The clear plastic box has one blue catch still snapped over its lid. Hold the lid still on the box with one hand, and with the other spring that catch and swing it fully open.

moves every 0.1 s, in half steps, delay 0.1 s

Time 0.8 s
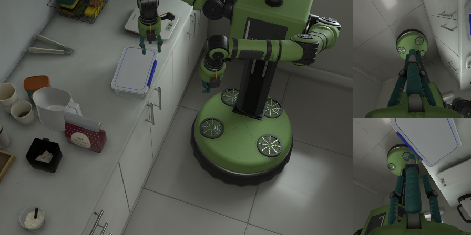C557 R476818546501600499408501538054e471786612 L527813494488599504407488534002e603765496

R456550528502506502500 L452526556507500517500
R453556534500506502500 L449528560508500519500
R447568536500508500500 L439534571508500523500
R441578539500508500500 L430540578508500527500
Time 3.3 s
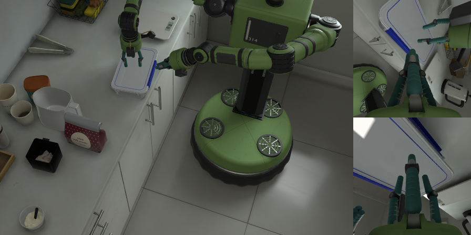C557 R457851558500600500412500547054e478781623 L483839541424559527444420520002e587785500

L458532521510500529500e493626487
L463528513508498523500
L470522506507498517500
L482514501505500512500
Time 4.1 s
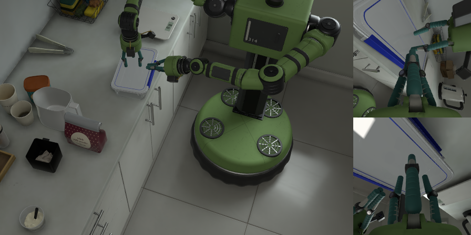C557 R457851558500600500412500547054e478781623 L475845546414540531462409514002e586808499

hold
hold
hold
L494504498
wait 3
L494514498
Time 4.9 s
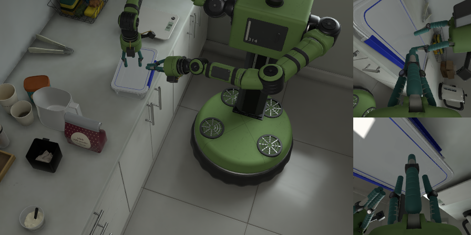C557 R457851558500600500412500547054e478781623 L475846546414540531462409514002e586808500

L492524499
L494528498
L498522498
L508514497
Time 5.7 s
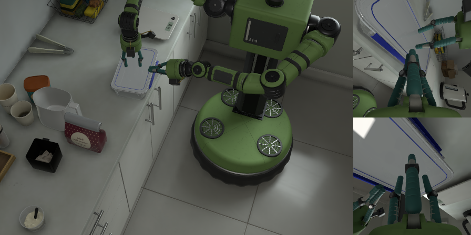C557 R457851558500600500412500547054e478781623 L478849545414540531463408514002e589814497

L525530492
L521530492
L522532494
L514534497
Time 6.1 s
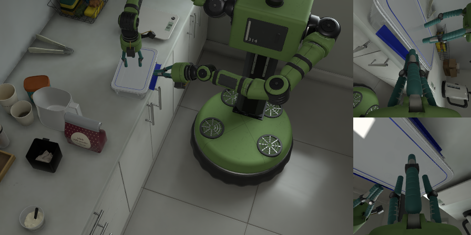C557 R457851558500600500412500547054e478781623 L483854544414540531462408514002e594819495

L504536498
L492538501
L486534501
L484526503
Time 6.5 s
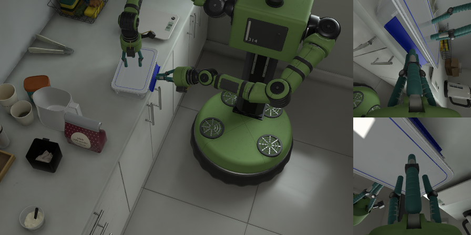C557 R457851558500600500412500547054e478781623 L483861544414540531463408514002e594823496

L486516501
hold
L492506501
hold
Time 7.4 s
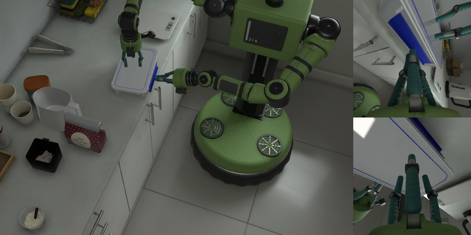C557 R457851558500600500412500547054e478781623 L486861543414540531462409514002e598825494

R498496500 L569466479
R498478500 L559464481
R498474500 L543466487
R500480502 L533472491
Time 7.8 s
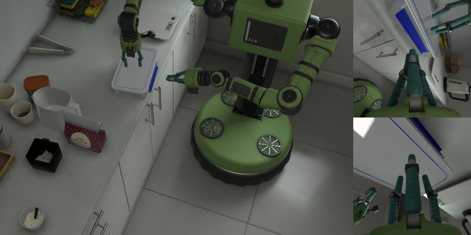C557 R457849558500600500412500547054e479781623 L498855539414541531462409514002e608824486

L522482496
hold
hold
hold
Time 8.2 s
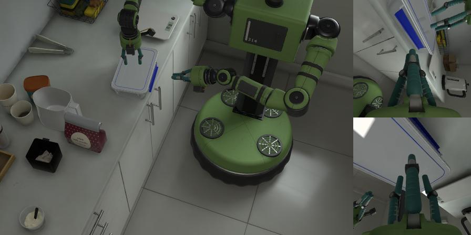C557 R457848558500600500412500547054e479780624 L501852538414541531462409514002e610822485

hold
hold
hold
R500500500 L500500500
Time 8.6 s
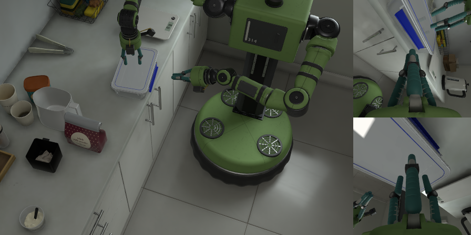C557 R457848558500600500412500547054e479780624 L501852538414541531462409514002e610822485

L502500500
hold
L502500500
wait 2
R502478500500500500540 L512494497500500500540
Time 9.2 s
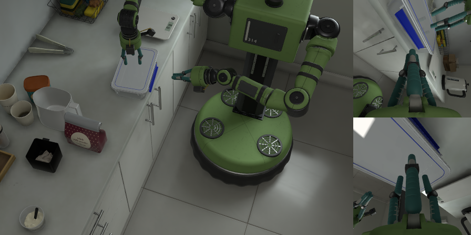C557 R457848558500600500412500547054e479780624 L501852538414541531462409514002e610822485

R504452502500500500540 L525488492500500500540
R514422505500500500540 L535482487500500500540
R527410508500500500525 L539482485500500500540
R537416511 L537482487500500500540
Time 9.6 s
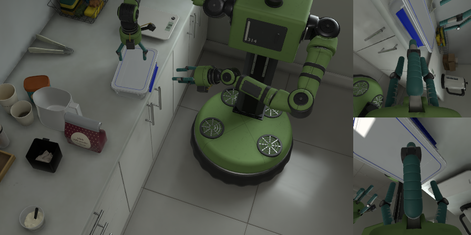C557 R460834559500600500412500547102e480778625 L507849536414541531462409514064e615821482

R537436513 L533486487500500500540
R525464510 L523490492500500500529
R510484505
R502498500
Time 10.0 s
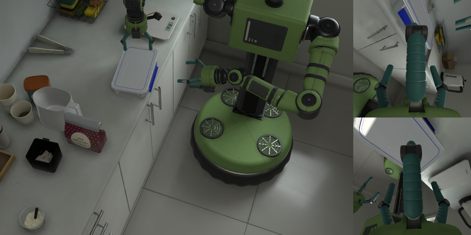C557 R464828560500600500412500547102e483776628 L511847535414540531462409514102e619820480

hold
hold
hold
hold
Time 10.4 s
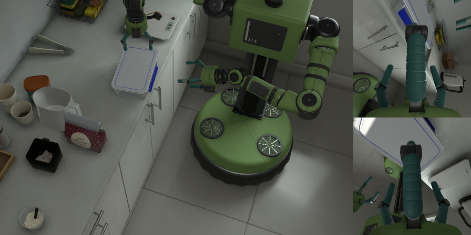C557 R464828560500600500412500547102e483776627 L511847535414541531462409514102e619820480

hold
hold
hold
hold
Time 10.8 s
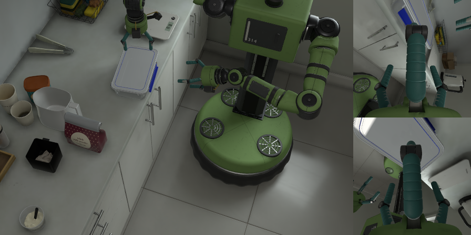C557 R464828560500600500412500547102e483776627 L511847535414541531462409514102e619820480

hold
hold
hold
hold
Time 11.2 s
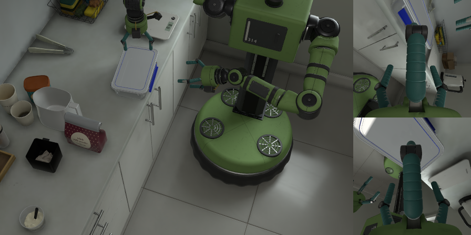C557 R464828560500600500412500547102e483776627 L511847535414541531462409514102e619820480

done
